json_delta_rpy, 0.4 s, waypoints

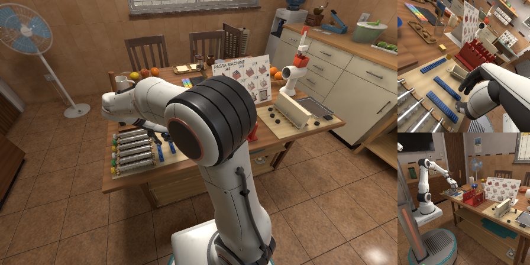R 551 131 98, -1 1 -100, 23 -97 -1, 30, tips 22 41 176, 34 92 178, 9 93 178, -14 57 94, -30 56 85. Base. Head -18 46. Camera 18 133 675, 66 -21 -72, -30 -95 0

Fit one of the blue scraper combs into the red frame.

{"arm": {"position": {"x": 51.1, "y": -25.2, "z": -35.4}, "rotation": {"roll": -0.3, "pitch": -0.9, "yaw": -8.4}, "grip": 0.23, "thumb": {"thumb_x": 0.1, "thumb_y": -0.4, "thumb_z": 0.1}, "index": {"index_x": 0.0, "index_y": 0.2, "index_z": 0.1}, "middle": {"middle_x": 0.0, "middle_y": 0.2, "middle_z": 0.1}, "ring": {"ring_x": 0.4, "ring_y": -0.1, "ring_z": -0.1}, "little": {"little_x": 0.4, "little_y": -0.1, "little_z": 0.3}}, "base": {"forward": -0.1, "left": 0.0, "turn_left": 0.0}, "head": {"pan": 0.1, "tilt": 0.0}}
